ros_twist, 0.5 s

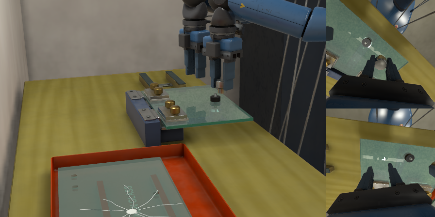R 344 -96 121, 0 0 -100, -29 96 0, 42. L 318 62 121, 0 0 -100, -49 87 0, 33. Base. Camera 747 1277 454, -21 -93 -30, -97 23 -3

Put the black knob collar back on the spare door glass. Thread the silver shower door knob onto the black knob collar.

right_twist: {linear: {x: 0.061, y: -0.207, z: 0.000}, angular: {x: 0.00, y: 0.00, z: -0.44}}
right_gripper: {position: 0.042}
left_twist: {linear: {x: -0.004, y: -0.111, z: -0.009}, angular: {x: 0.00, y: 0.00, z: 0.43}}
left_gripper: {position: 0.021}
cmd_vel: {linear: {x: 0.000, y: 0.000}, angular: {z: 0.000}}
